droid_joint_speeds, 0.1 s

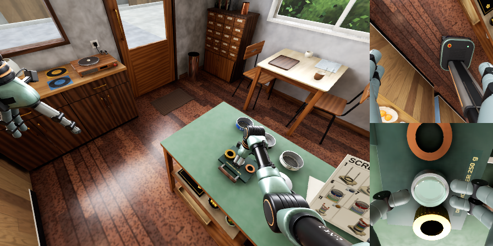R joints 28 8 61 7 -88 -143, 561 -305 30, 0 0 -100, -76 65 0, 48, tips 0 -35 130, 12 30 131, -12 30 131. L joints -5 143 117 -41 65 -73, 411 362 472, 0 0 -100, 0 -100 0, 126, tips 0 75 145, 12 -74 147, -12 -74 147. Torso joints 820. Base. Camera 134 0 782, 69 -1 -72, -2 -100 0

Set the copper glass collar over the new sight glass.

[-0.06, 0.05, 0.36, 0.05, -0.30, 0.02, 0.58, 0.000, 0.000, 0.000, 0.000, 0.000, 0.000, 0.000, 0.000, 0.000, 0.01, 0.00, 0.00, 0.00, 0.00, 0.00, 0.00, 0.000, 0.000, 0.000, 0.000, 0.000, 0.000, 0.000, 0.000, 0.000, 0.000, 0.000, 0.000, 0.00]
